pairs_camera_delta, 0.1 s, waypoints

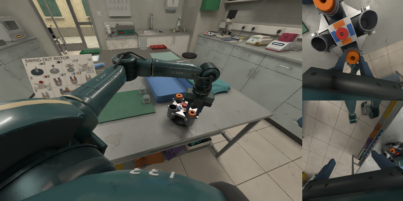R 351 63 169, 0 76 65, -82 -38 43, 110. L 206 57 502, 0 76 65, 93 24 -28, 38. Base. Head 35 41. Camera 491, 0 -76 -65

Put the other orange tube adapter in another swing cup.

R: position x=+0 y=+0 z=+0 | L: position x=+0 y=+1 z=+1 rotation rx=+0.0 ry=+0.0 rz=+0.1 grip=+11 | base forward=+0 left=+0 turn_left=+0.0 | head pan=-0.8 tilt=-0.3
